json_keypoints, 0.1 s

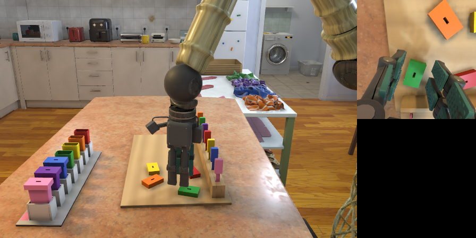R 655 -385 63, 1 -1 -100, -82 -57 0, 43. Base. Camera 1112 126 454, -62 -71 -34, -76 66 1
{"arm": {"points": [654.2, -384.6, 183.0, 681.1, -367.4, 63.1, 629.2, -403.6, 63.0]}, "base": [0.0, 0.0, 0.000]}

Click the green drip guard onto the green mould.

{"arm": {"points": [641.8, -372.9, 177.8, 668.1, -355.3, 57.8, 615.8, -390.9, 57.8]}, "base": [-0.1, 0.0, 0.000]}
